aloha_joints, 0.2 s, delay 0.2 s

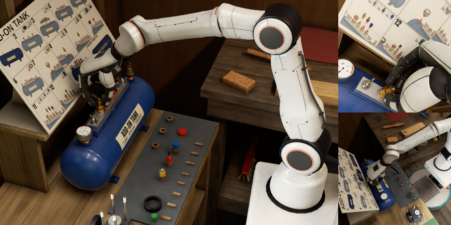R joints 13 14 98 -4 37 -19, 702 -120 271, -1 -2 -100, 99 -12 -1, 18, tips 22 47 177, 33 86 178, 8 87 178, -14 57 93, -30 55 85. Torso joints 490. Base. Camera 187 1088 1263, 18 -76 -63, -97 -24 1
[0.229, 0.249, 1.707, -0.075, 0.639, -0.334, 0.13, 0.022, 0.047, 0.177, 0.033, 0.086, 0.178, 0.008, 0.087, 0.178, -0.014, 0.057, 0.093, -0.030, 0.055, 0.085, 0.490, 0.000, 0.000, 0.000]

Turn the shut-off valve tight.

[0.314, 0.311, 1.633, 0.294, 0.799, -1.063, 0.12, 0.022, 0.049, 0.177, 0.033, 0.083, 0.178, 0.009, 0.084, 0.178, -0.014, 0.057, 0.093, -0.030, 0.055, 0.085, 0.490, 0.000, 0.000, 0.000]
